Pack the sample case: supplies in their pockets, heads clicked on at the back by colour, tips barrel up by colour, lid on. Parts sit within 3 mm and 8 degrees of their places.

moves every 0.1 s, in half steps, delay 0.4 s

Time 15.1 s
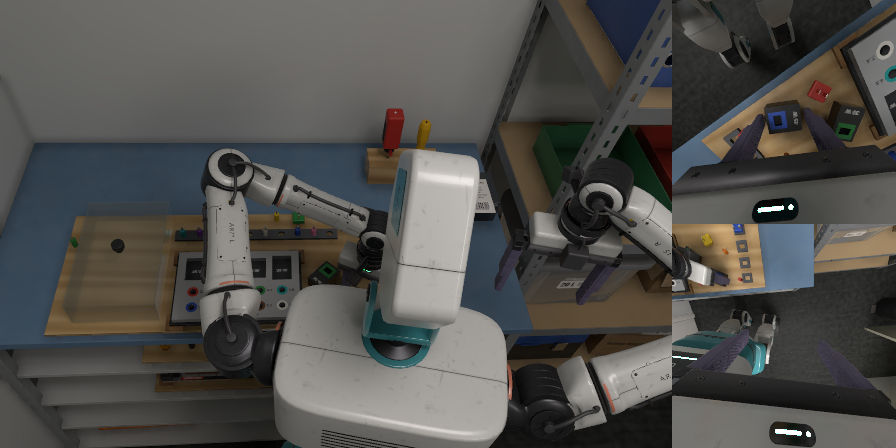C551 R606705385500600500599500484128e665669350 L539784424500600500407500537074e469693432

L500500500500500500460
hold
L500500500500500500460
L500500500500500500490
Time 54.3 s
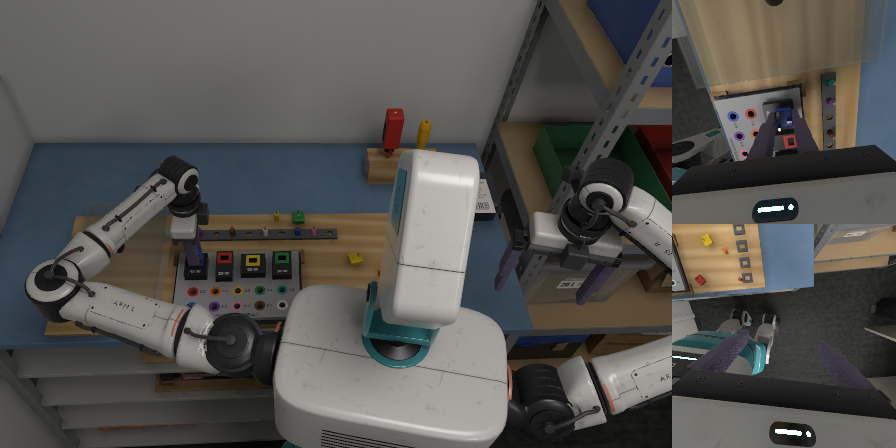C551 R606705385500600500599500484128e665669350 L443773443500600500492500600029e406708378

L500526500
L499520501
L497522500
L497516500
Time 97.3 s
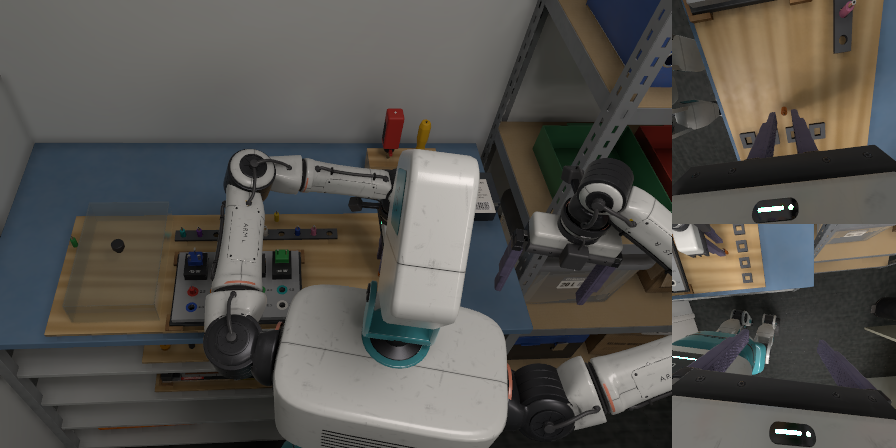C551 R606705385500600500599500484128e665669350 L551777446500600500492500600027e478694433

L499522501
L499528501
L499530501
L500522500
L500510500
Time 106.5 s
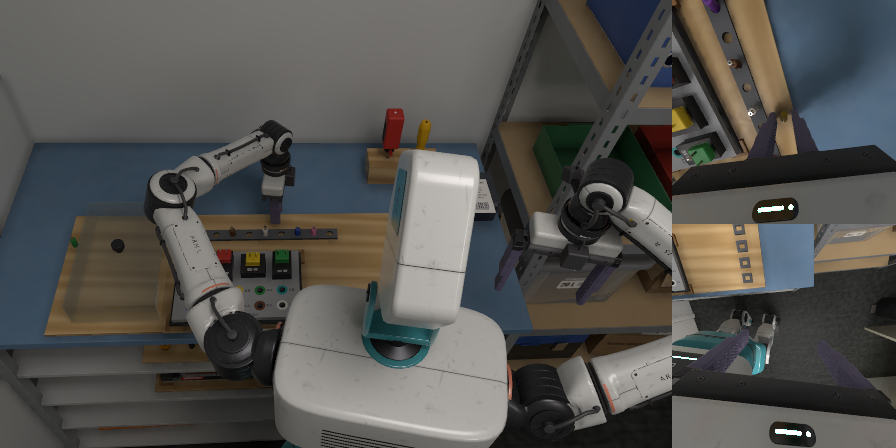C551 R606705385500600500599500484128e665669350 L486784485500600500506500600028e443702425

hold
hold
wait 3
L496470490
L491442476
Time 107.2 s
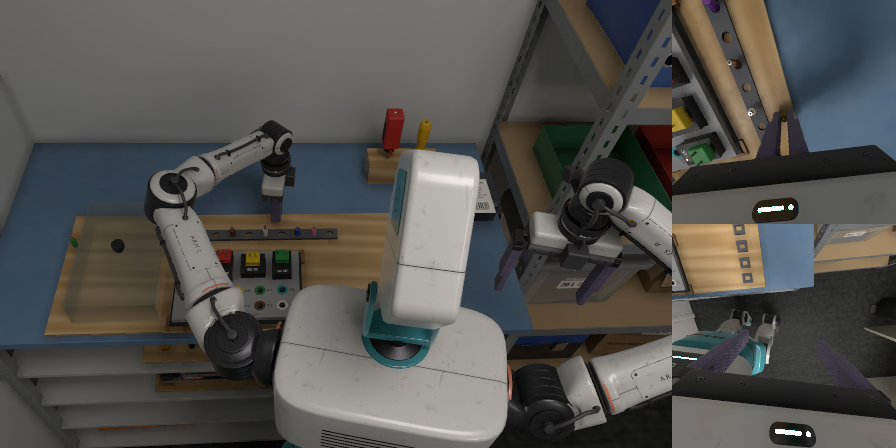C551 R606705385500600500599500484128e665669350 L486784485500600500506500600012e443702425

L485434449e454468466
L476440421e441466451
L471448407
L468458401
L468470401
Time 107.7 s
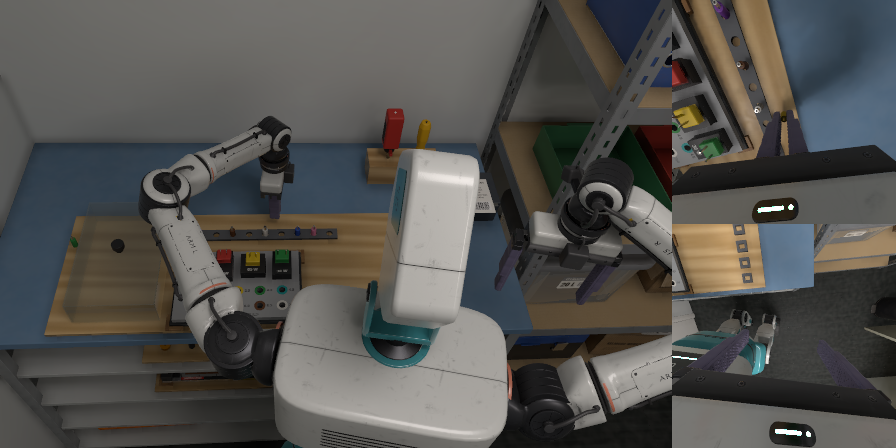C551 R606705385500600500599500484128e665669350 L485778482500600501506499600011e440699423

L469478400
L469486400
L469496400e450520429
L469514406e457526431
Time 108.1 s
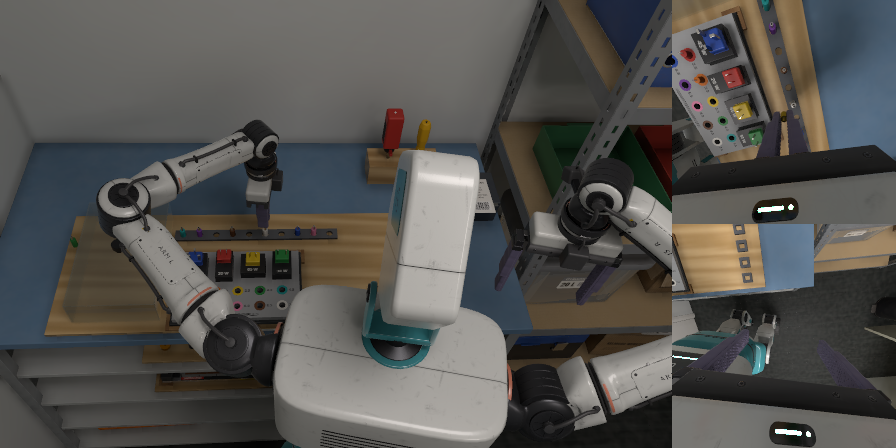C551 R606705385500600500599500484128e665670350 L479766463500600502506498600011e425694410

L473528416
L482540440
L490546466
L495544486
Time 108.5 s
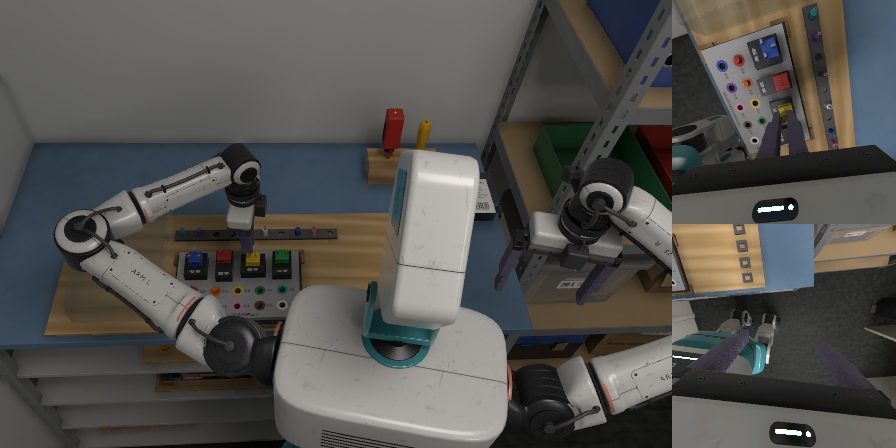C551 R606705385500600500599500484128e665669350 L472763441500600502506498600011e413698394

L497538497
L500524500
hold
hold
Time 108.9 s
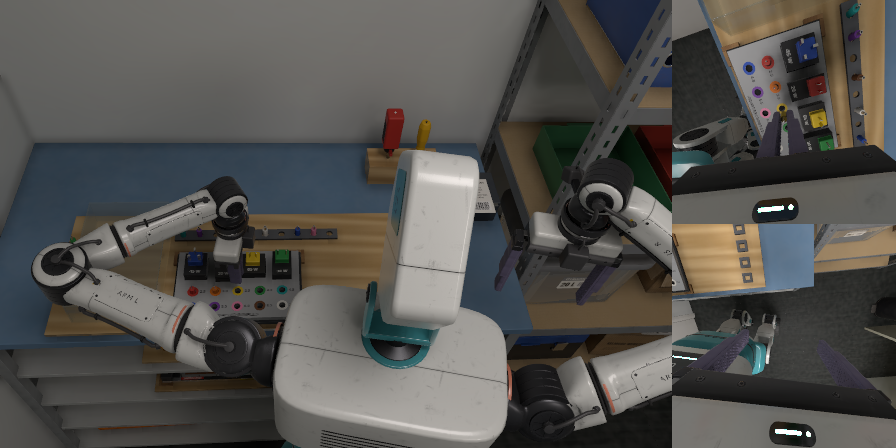C551 R606705385500600500599500484128e665669350 L468771427500600500506500600011e407705383

L500500500
hold
hold
L500504500
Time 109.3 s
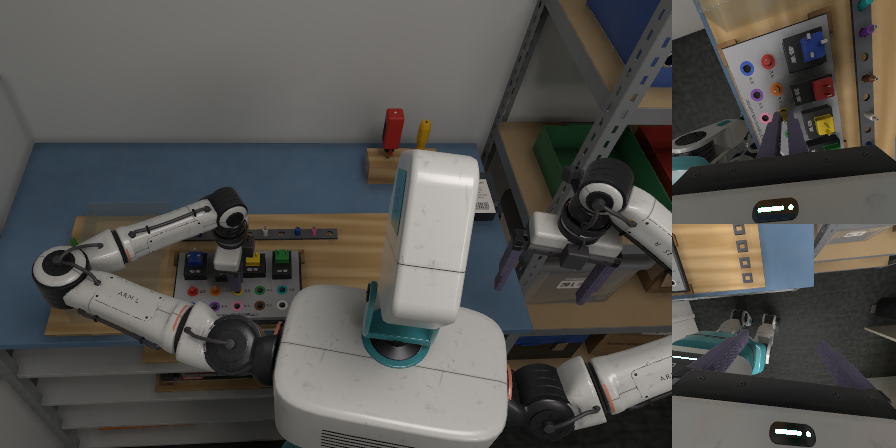C551 R606705385500600500599500484128e665669350 L468776427500600500506500600011e407706383

L500508500
L500512500
L500514500
L500516500
L500516500
L500512500
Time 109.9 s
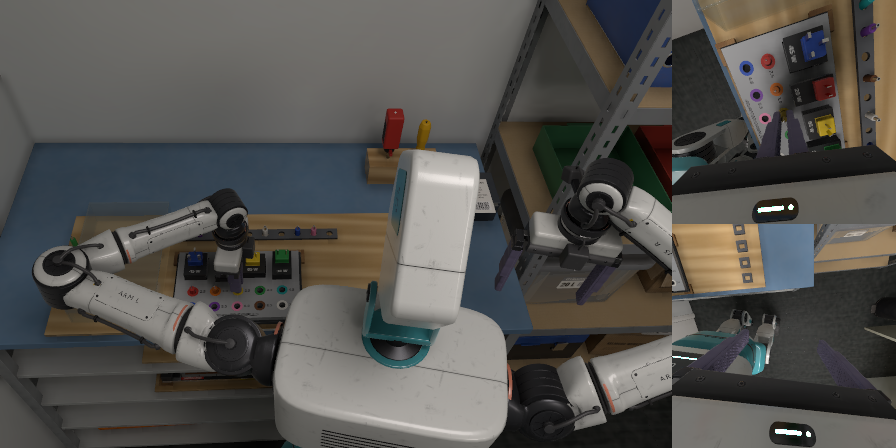C551 R606705385500600500599500484128e665669350 L468778427500600500506500600011e407706383

L500506500
hold
hold
L500502500500500500510
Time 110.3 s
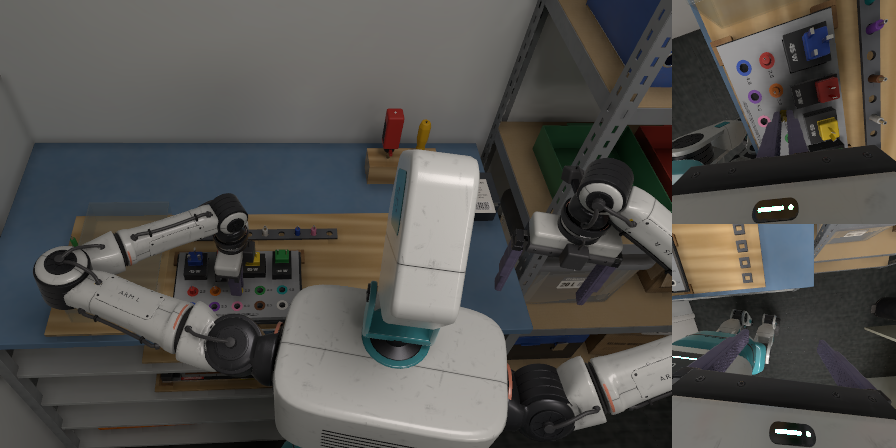C551 R606705385500600500599500484128e665669350 L468781427500600500506500600011e407707383

hold
hold
hold
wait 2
L500488500
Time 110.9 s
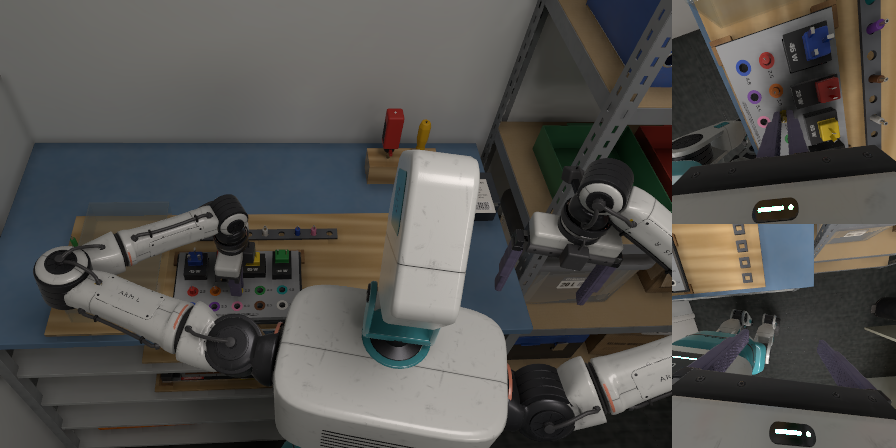C551 R606705385500600500599500484128e665669350 L468781427500600500506500600021e407707383

L497464500
L480450508
L454452515
L429458520499498499506
L410464527
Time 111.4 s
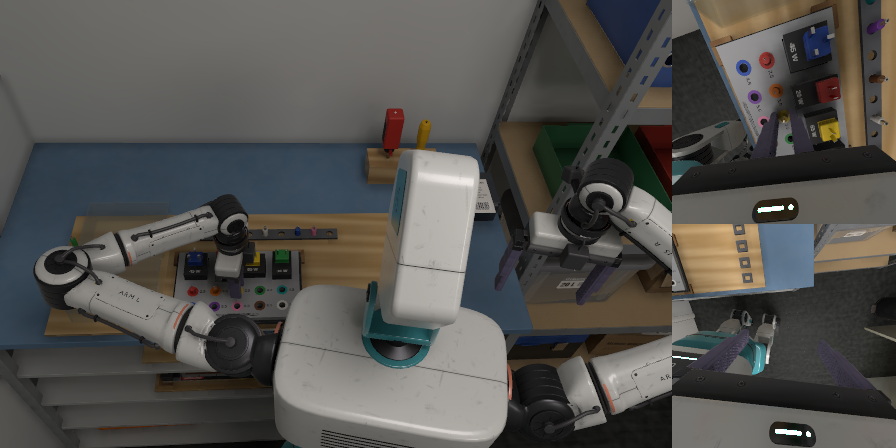C551 R606705385500600500599500484128e665669350 L468781427500600500506500600021e407707383

L400470531500500503500
L397476530
L397478530500500506500
L398480532500500506500
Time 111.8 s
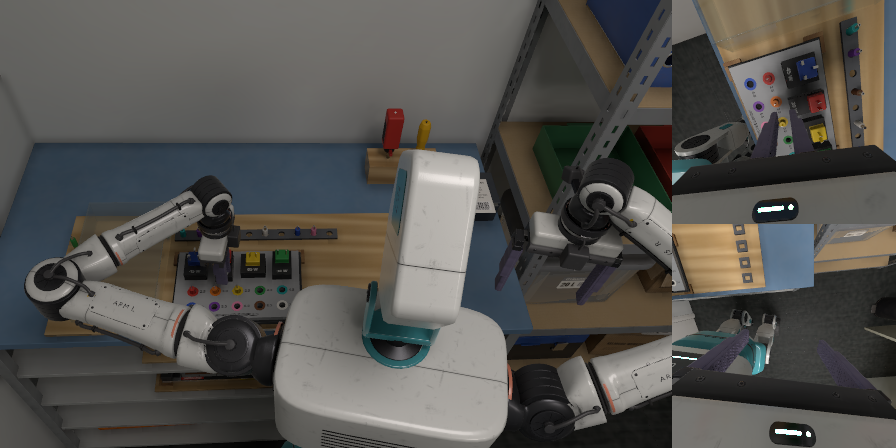C551 R607705385500600500599500484128e665669350 L458770430501600500505500600021e405708377

L397484533500500506500
L396486532
L396488532503500506500
L397490533501500507500
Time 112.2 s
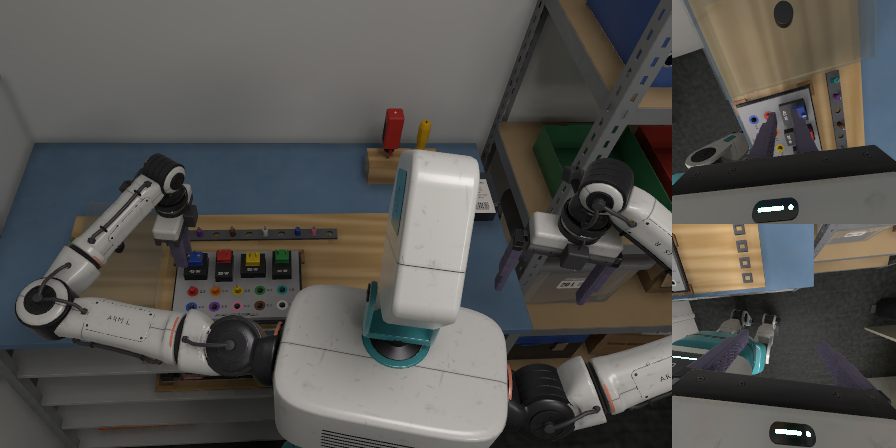C551 R606705385500600500599500484128e665669350 L436764436500600500505500600027e404711371

L398496532501500507500
L398502532501500507500
L397508533
Re501500499 L396516535501500507500e513478540
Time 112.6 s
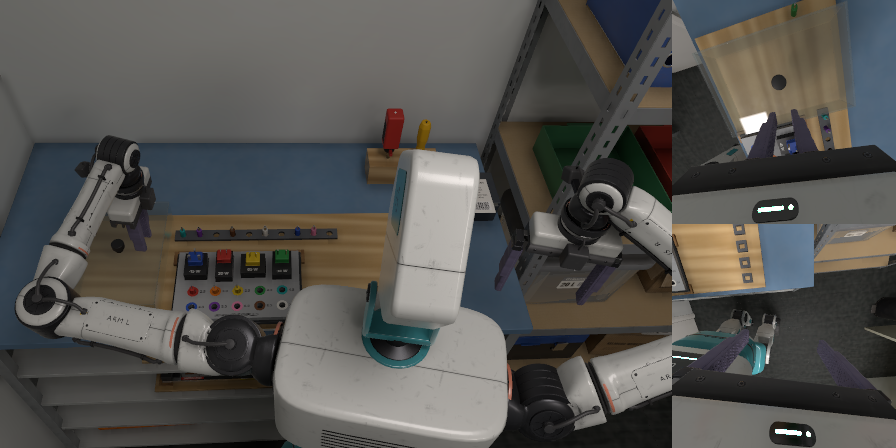C551 R606705385500600500599500484128e665669350 L413761443498600500505500600027e404710371

L400524533e517474544
L404528532501500507500
L420540526501500507500
L447548519
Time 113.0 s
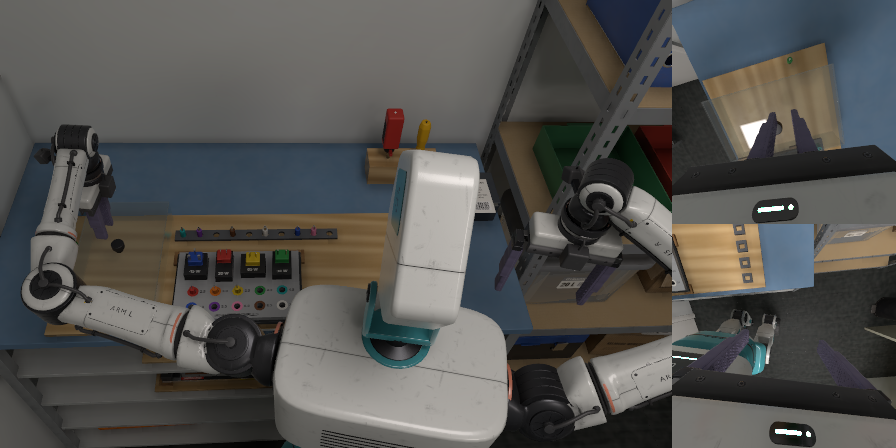C551 R606705385500600500599500484128e665669350 L391761450495600500505501600027e405708377

L470550512503500506500
L487544507
L497532503
L499516501
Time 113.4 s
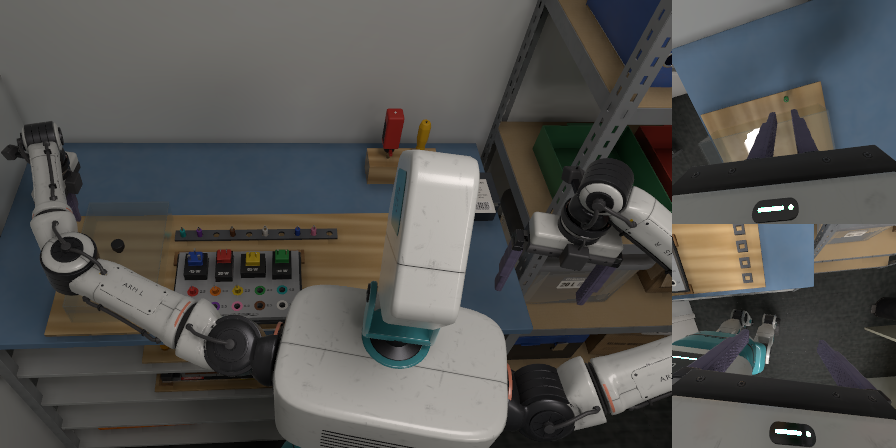C551 R606705385500600500599500484128e665669350 L371767456493600500505501600027e410703390

hold
hold
hold
L501510501
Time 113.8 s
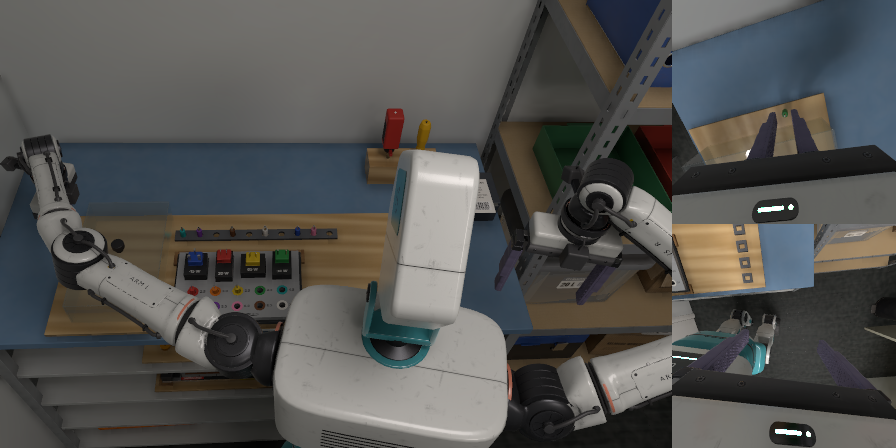C551 R606705385500600500599500484128e665669350 L367777457491600500505500600027e411706392

L501522501
L501528501
L500528500
L500520500
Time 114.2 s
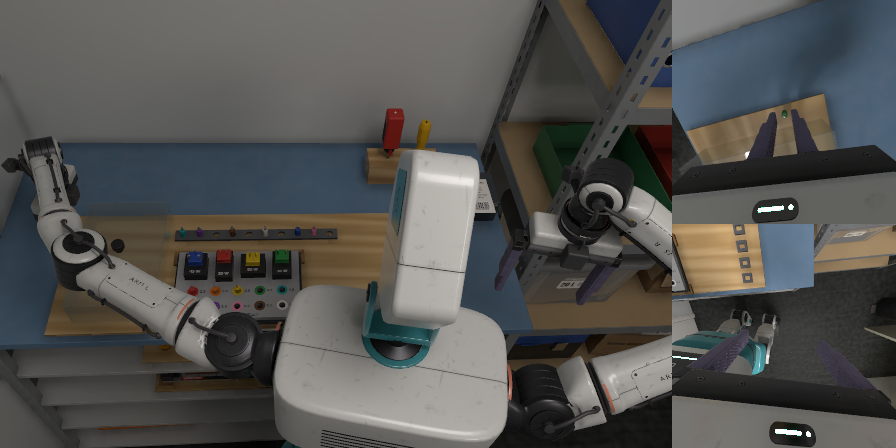C551 R606705385500600500599500484128e665669350 L367777457491600501505500600027e411706392

L500510500
hold
hold
L500500500499502501473
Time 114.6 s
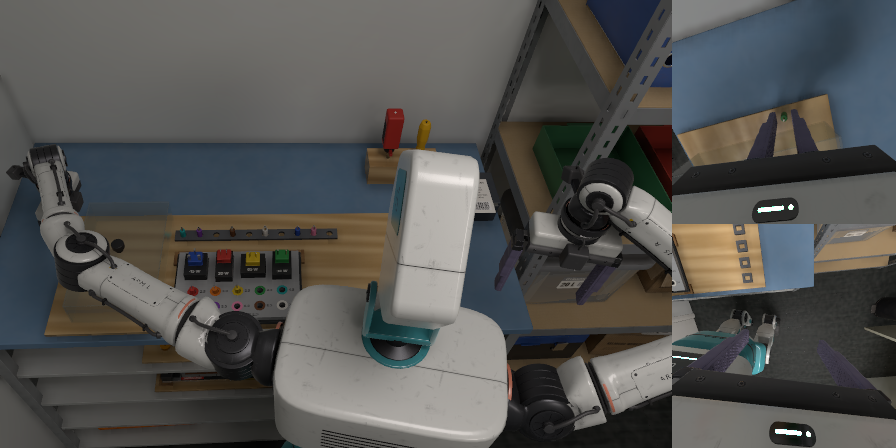C551 R606705385500600500599500484128e665669350 L367783458490600501505500600027e411708393

hold
L500500500500500500500
hold
hold
hold
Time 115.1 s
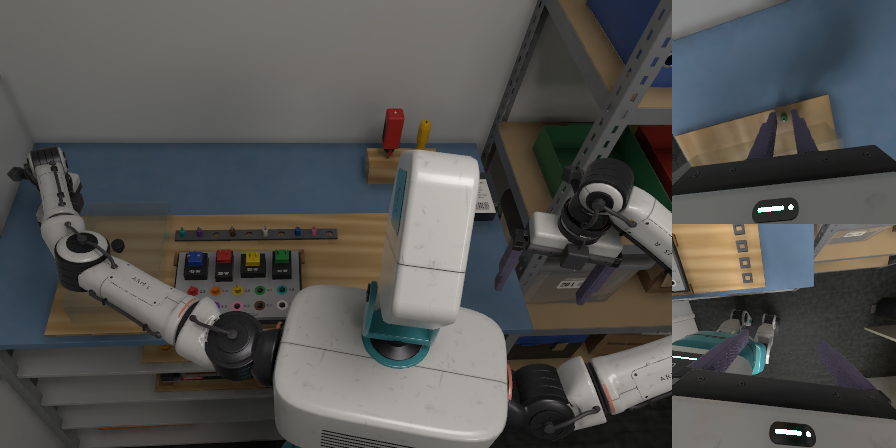C551 R606705385500600500599500484128e665669350 L367784458490600500505500600027e411708393

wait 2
L500470500
L500438500
L507418499
L516412496
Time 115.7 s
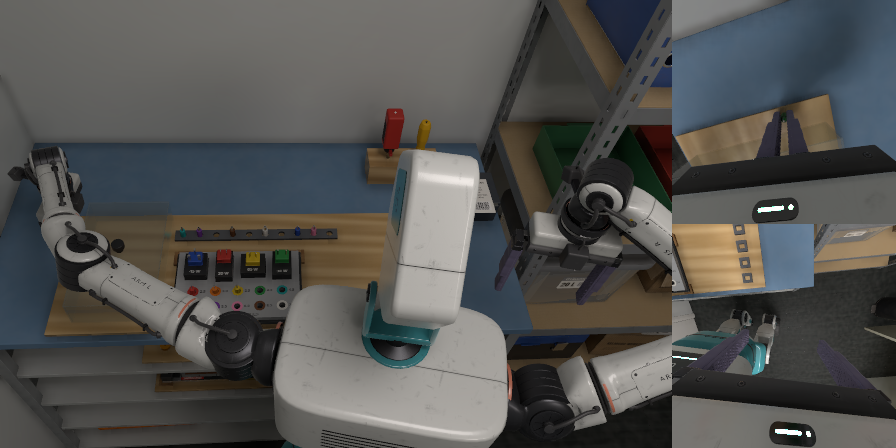C551 R606705385500600500599500484128e665669350 L367784458490600500505500600011e411708393

L541422489
L570438481
L590456476
L600470472
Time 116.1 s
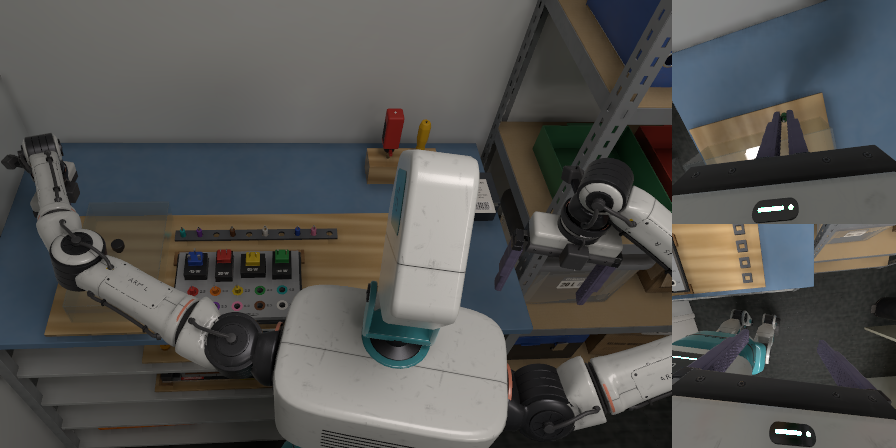C551 R606705385500600500599500484128e665669350 L368773458490600501505500600011e411705391

L604484471
L604494471
L604502471
L606508472
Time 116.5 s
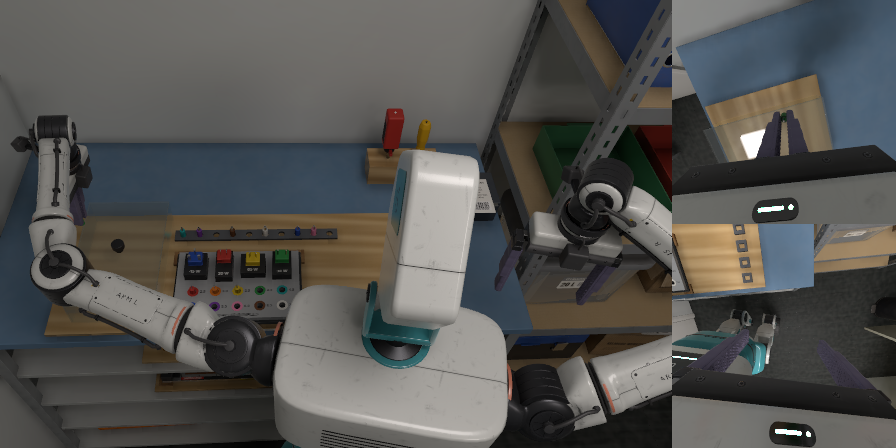C551 R606705385500600500599500484128e665669350 L381758454489599501506499600011e407705382

L606514472
L606516472
L606518472
L606520472
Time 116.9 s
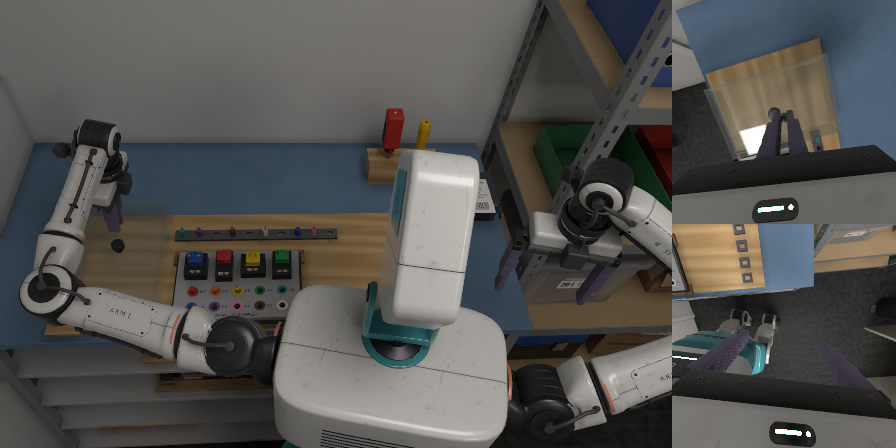C551 R606705385500600500599500484128e665669350 L404756448489599501505499600011e405708375

L604522471
Re500500500 L606524472e508482526
L607524471
L606524472
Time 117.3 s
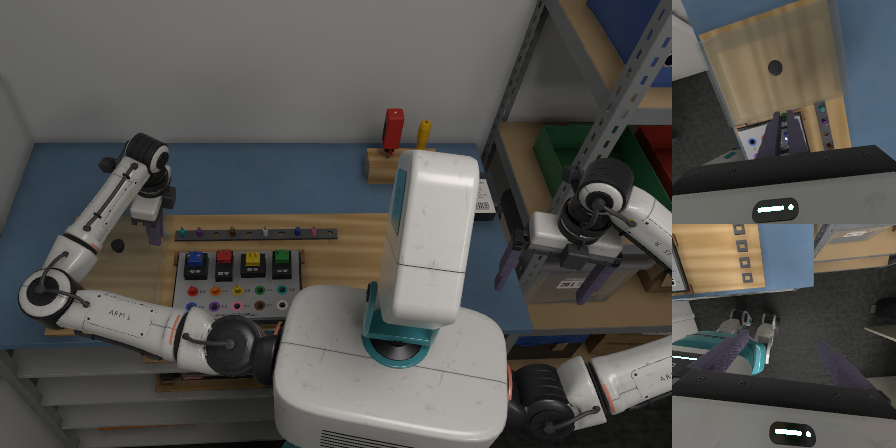C551 R606705385500600500599500484128e665669350 L429759442489599501505499600011e405708375

L606530470
L604530471
L599530474e535468563
L589528475
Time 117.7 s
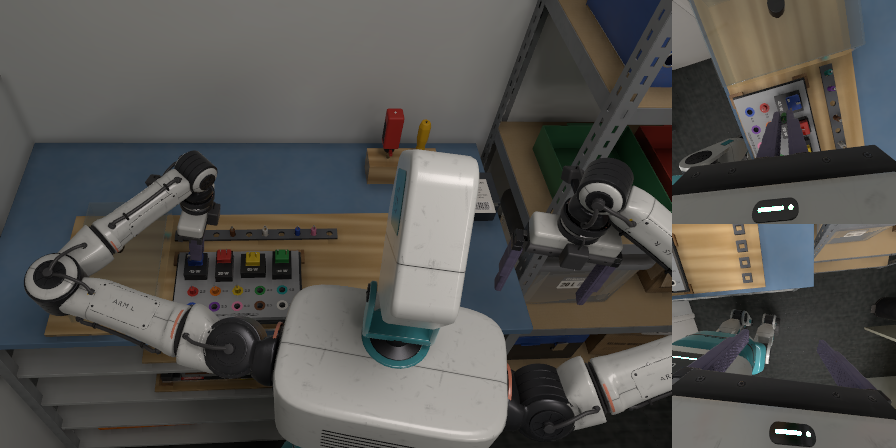C551 R606705385500600500599500484128e665669350 L449763436489599501505499600011e406705380

L563526482
L536528488
L516524493
L506518497
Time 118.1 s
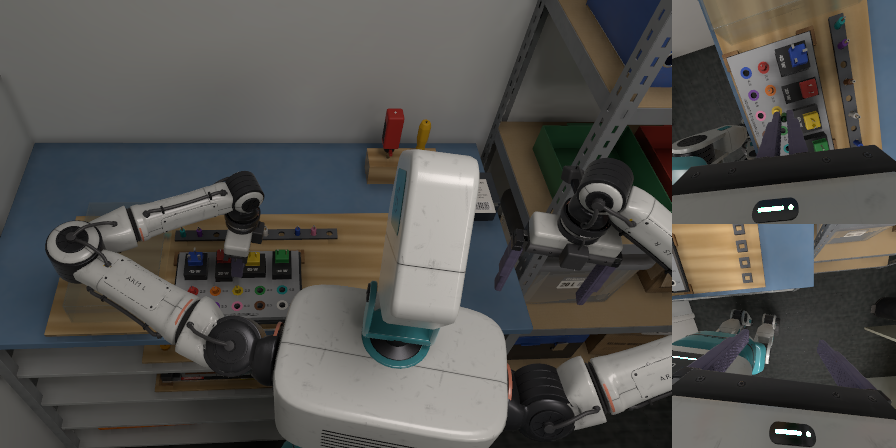C551 R606705385500600500599500484128e665669350 L471769431489599501506500600011e413699394

L501512499
L500506500
L500502500
hold
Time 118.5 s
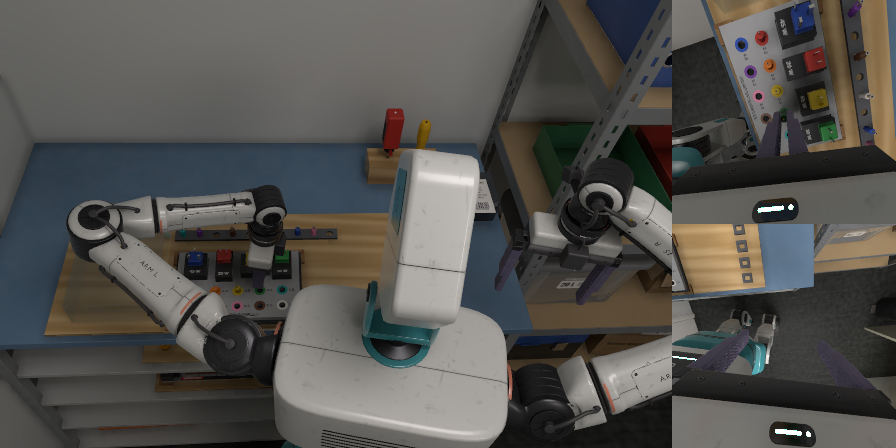C551 R606705385500600500599500484128e665669350 L480774428490599501505500600011e418697401

hold
L500504500
L500508500
L500512500
L500516500
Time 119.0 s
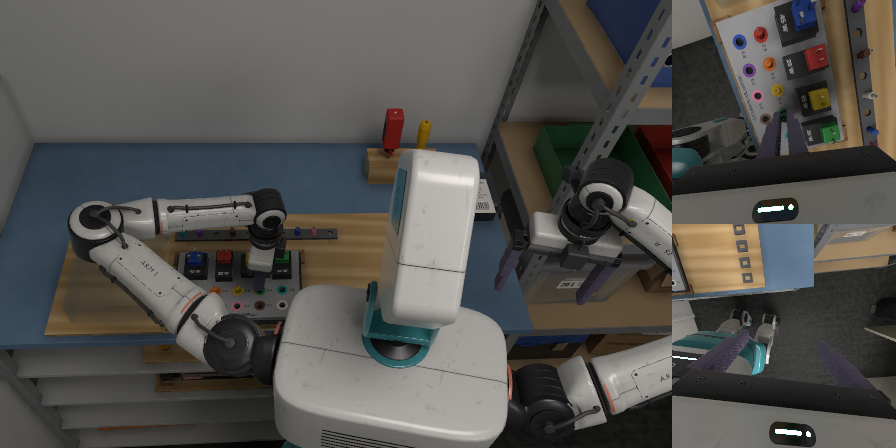C551 R606705385500600500599500484128e665669350 L480776428490600500506500600011e418698401

L499518499
L500516500
L500512500
L500506500
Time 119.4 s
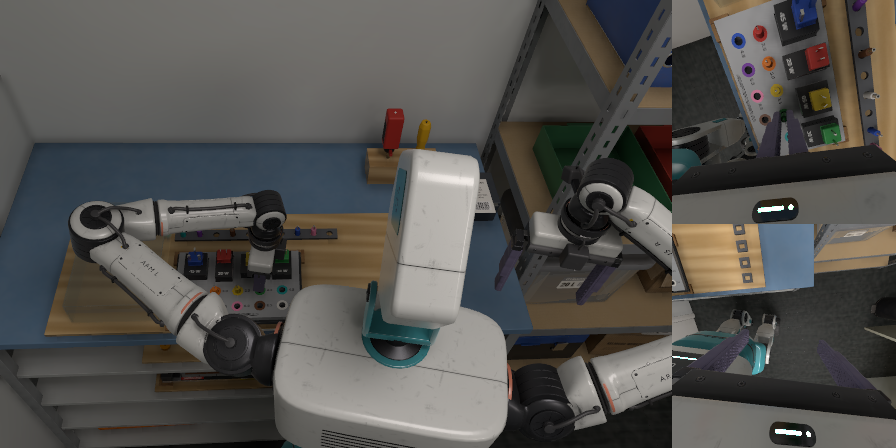C551 R606705385500600500599500484128e665669350 L480778428490600500505500600011e418699402

hold
hold
L500502500500500500510
hold
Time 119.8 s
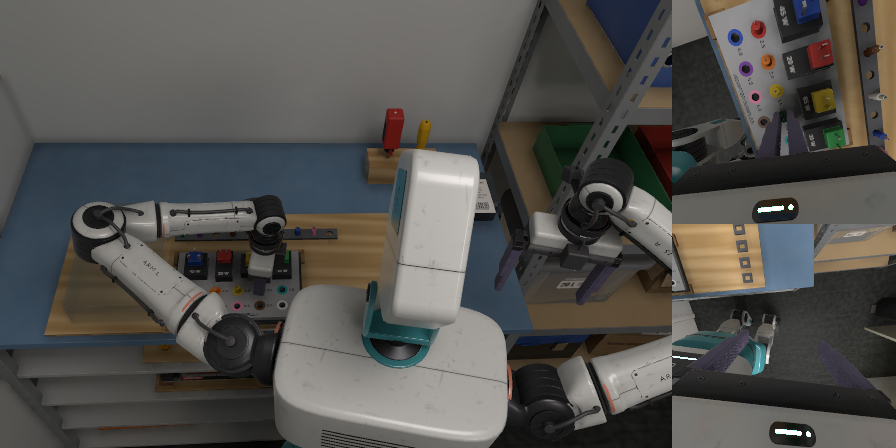C551 R606705385500600500599500484128e665669350 L480781428490600500505500600011e418700402

hold
hold
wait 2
L500486500
L497460503
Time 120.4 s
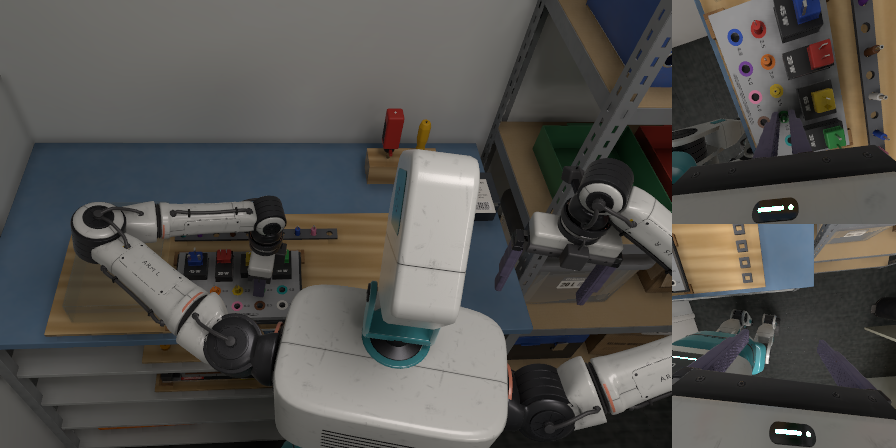C551 R606705385500600500599500484128e665669350 L480781428490599500505500600021e418700402

L484442512500502500506
L462436530
L442446546500504500500e477496464
L426464558500506500500e477504464
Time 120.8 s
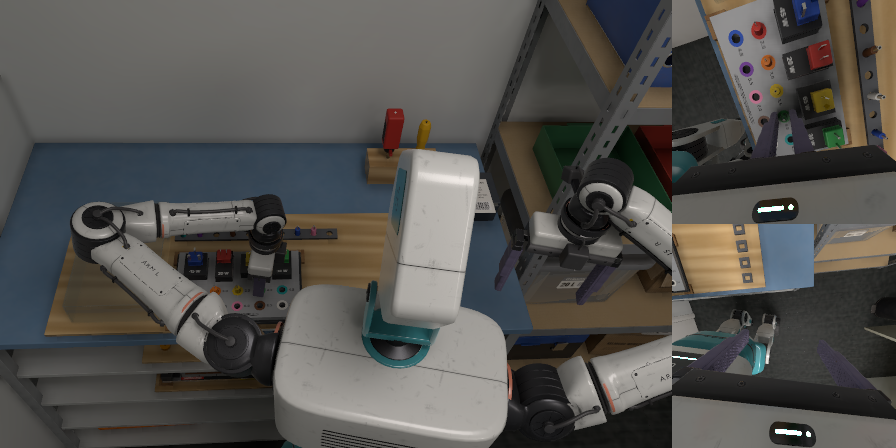C551 R606705385500600500599500484128e665669350 L480779428490600500506500600021e418699402

L419482565499506499500e481512471
L416496568500506497500e487510477
L416506568500506497500
L416512568502506496500
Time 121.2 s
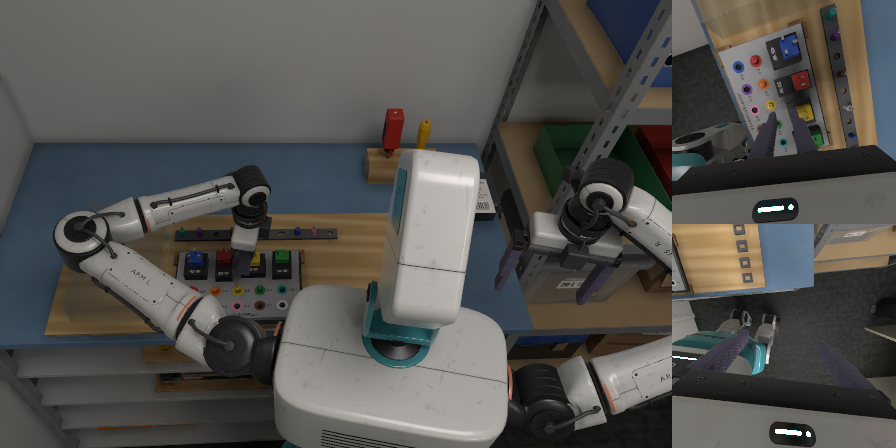C551 R606705385500600500599500484128e665669350 L468766438491600501509500600027e413698394

L417520567500506494500
L417526567500506494500
L424532563502506496500
L436534552501504499500
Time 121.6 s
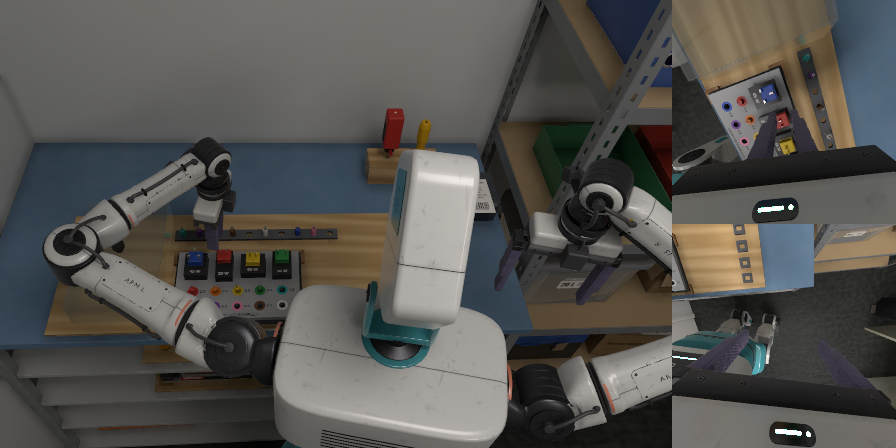C551 R606705385500600500599500484128e665669350 L452766450494600500513501599027e411700391

L456532535501504499500
L480528519
L494522508
L498512504
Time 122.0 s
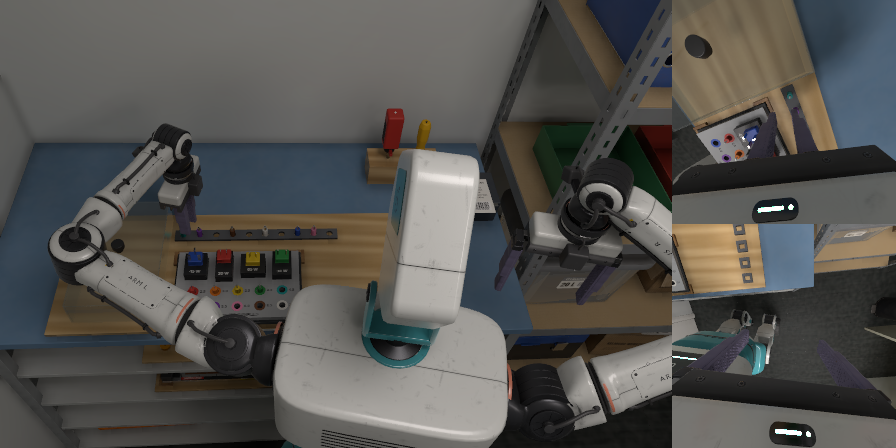C551 R606705385500600500599500484128e665669350 L434772464499600499517501599027e412702392

hold
L500502500
hold
hold
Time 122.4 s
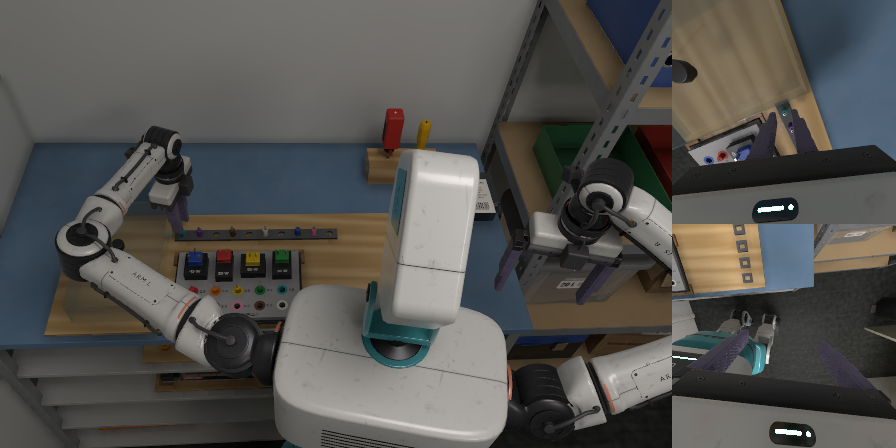C551 R606705385500600500599500484128e665669350 L430777468500600500519500598027e413703395

hold
L501510501
L501522501
L500528500
L500528500e501500501
L500522500
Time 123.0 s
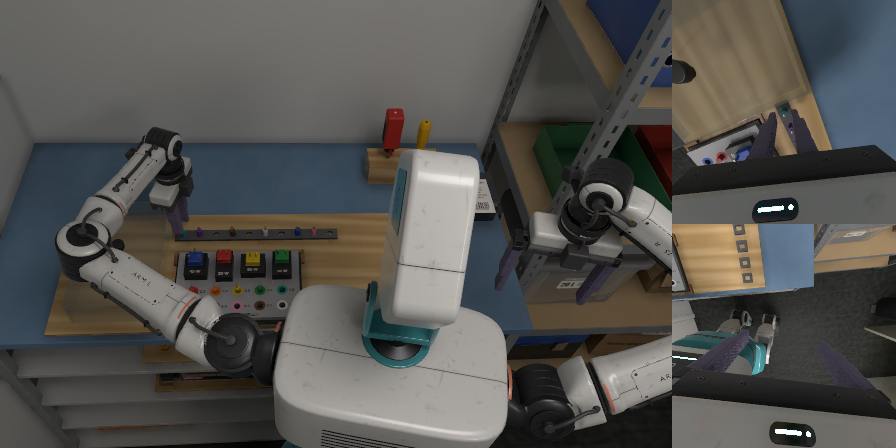C551 R606705385500600500599500484128e665669350 L430777468500600500519500598027e413703395

L501510501
hold
hold
L499500499500500500473
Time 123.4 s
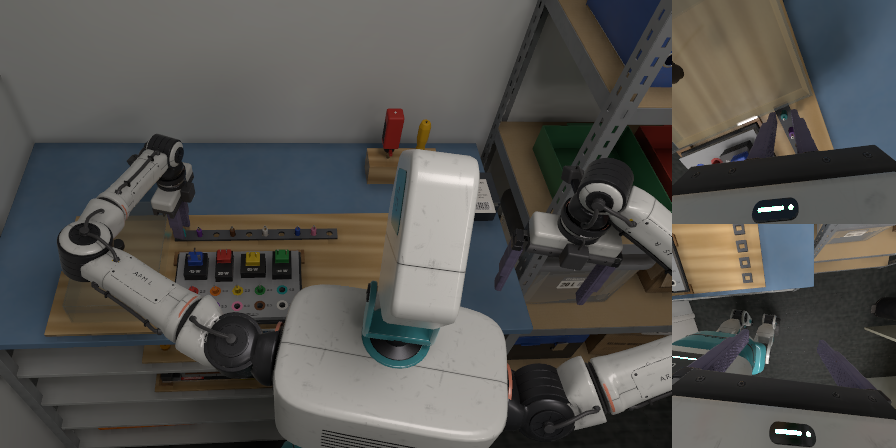C551 R606705385500600500599500484128e665669350 L430784468500600500518500598027e413704396

hold
L500500500
hold
hold
hold
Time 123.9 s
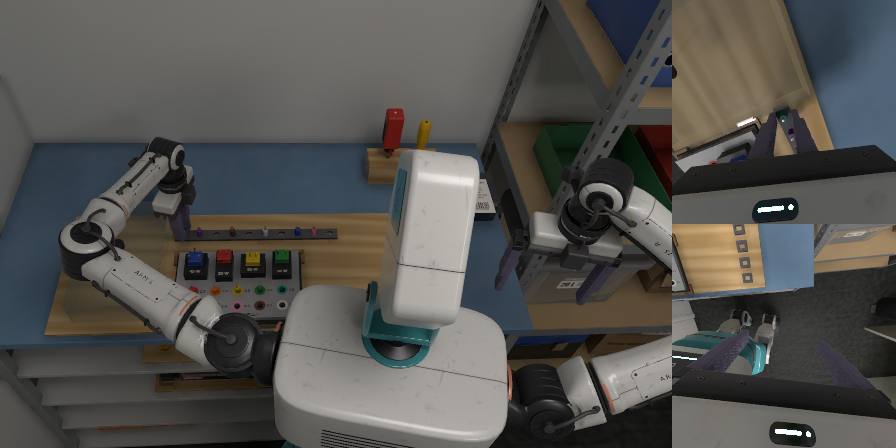C551 R606705385500600500599500484128e665669350 L430784468500600500518500598027e413704396

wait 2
L500482500
L501464499
L514452492
L532448481
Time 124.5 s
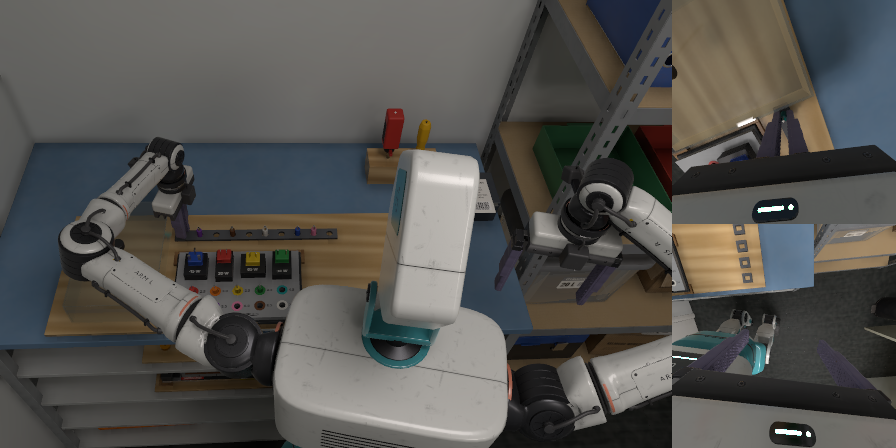C551 R606705385500600500599500484128e665669350 L430784468500600500518500598011e413704396

L555448465
L574450453499500499500
L584456446e497486491
L588460445
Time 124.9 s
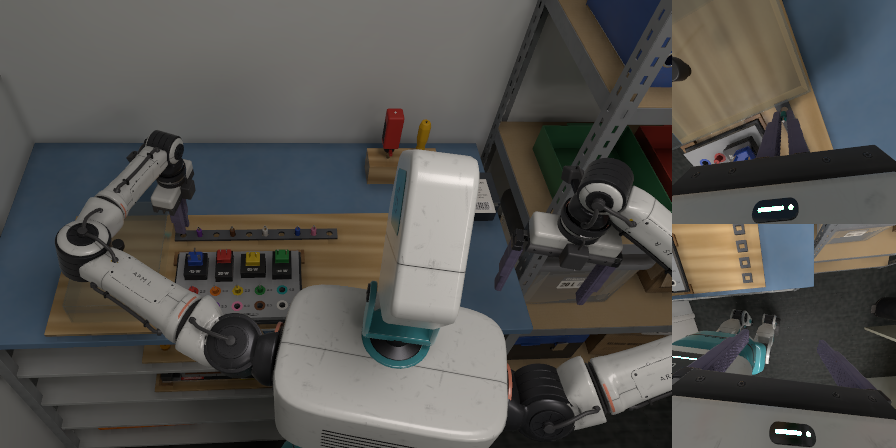C551 R606705385500600500599500484128e665669350 L431778467500600500518500598011e413703395

L590470444
L590482444
L591492445
L591500445
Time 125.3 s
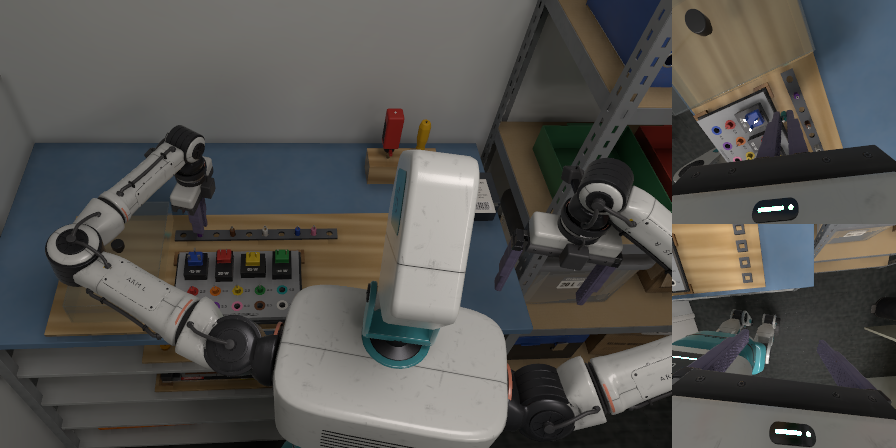C551 R606705385500600500599500484128e665669350 L446767458499600501518499598011e411701391

L590510444e522478529
L590520444
L585528448
L574536453
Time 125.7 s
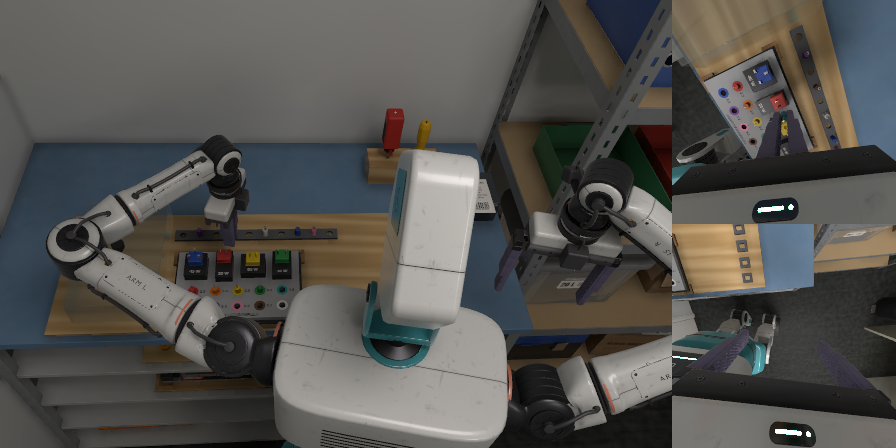C551 R606705385500600500599500484128e665669350 L466762446499600501518499598011e412699393

L552538468
L530538483
L514534492
L503530497
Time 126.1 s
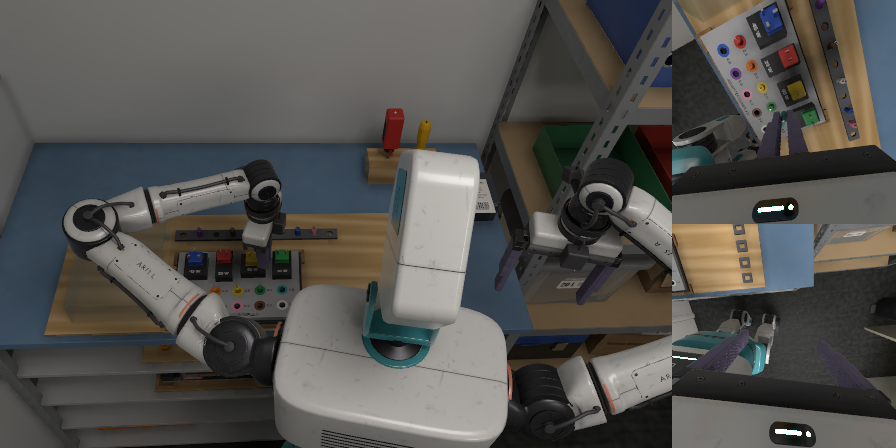C551 R606705385500600500599500484128e665669350 L485766434499600501518499598011e418695401

L500518500
L500508500
hold
hold
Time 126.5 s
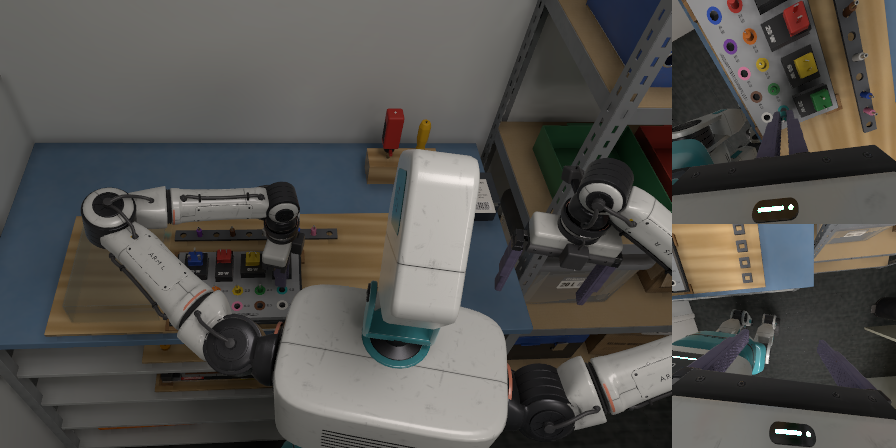C551 R606705385500600500599500484128e665669350 L493774429500600500518500598011e422695407

hold
L500502500
L500506500
L500512500
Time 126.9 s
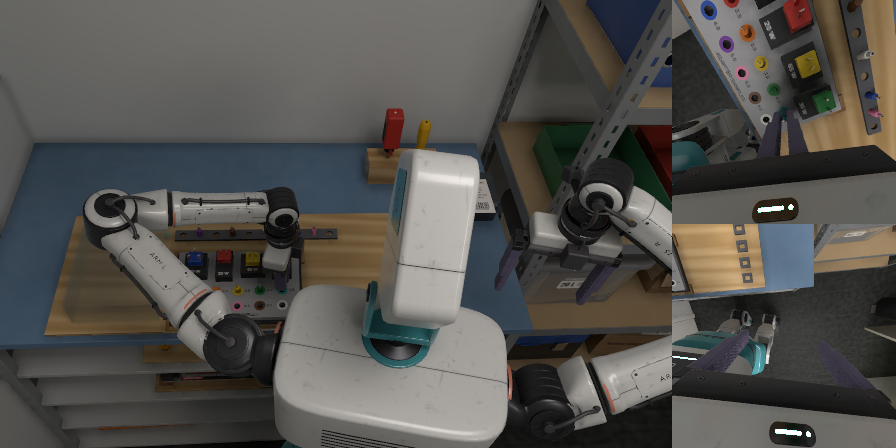C551 R606705385500600500599500484128e665669350 L493776429500600500518500598011e422697407

L500516500e503498503
L500518500
L500516500
L500512500
L500506500
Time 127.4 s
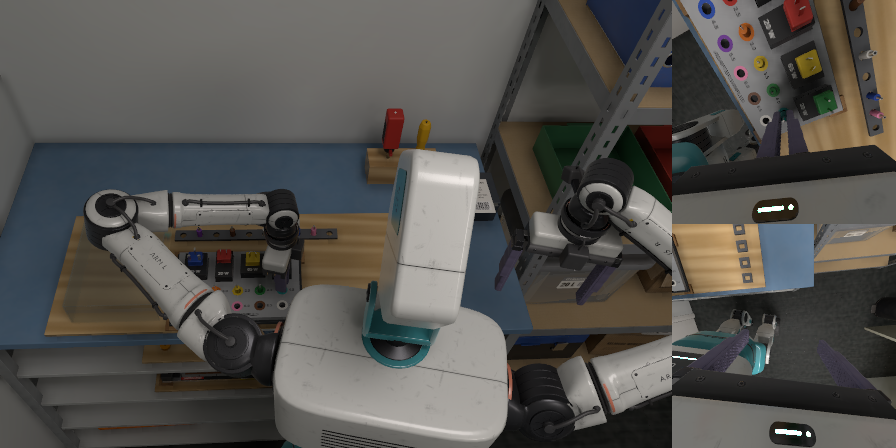C551 R606705385500600500599500484128e665669350 L493778429500600500518500598011e422697407

L500502500
hold
hold
L500502500500500500510
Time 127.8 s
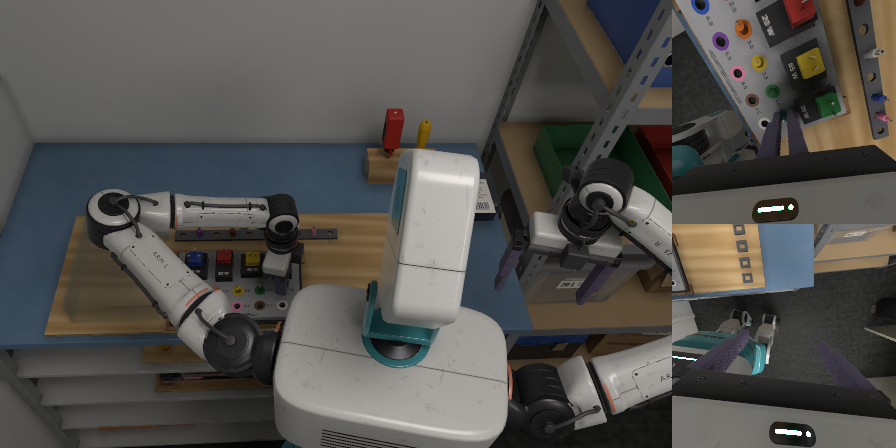C551 R606705385500600500599500484128e665669350 L493781429500600500518500598011e423697408

hold
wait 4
L500486500
L500462500
L503444509500502500500
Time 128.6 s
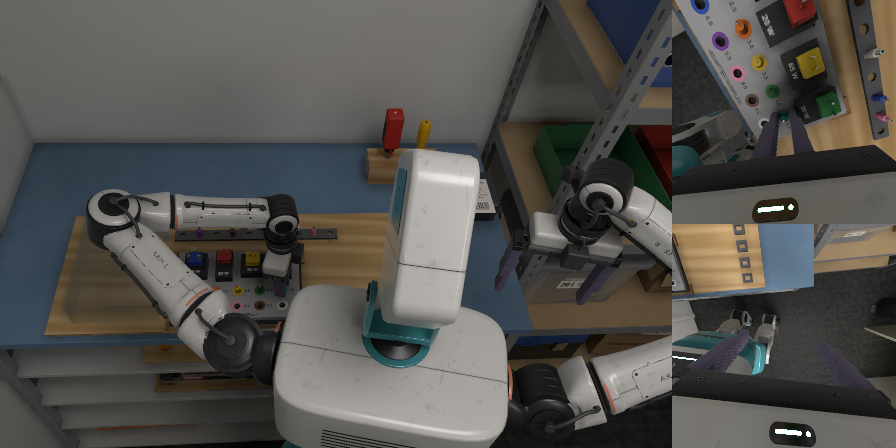C551 R606705385500600500599500484128e665669350 L493781429500600500518500598021e423698408

L505436523500508500500
L507444546500516500506
L510462575500526500500e530478524
L512484592499532501500
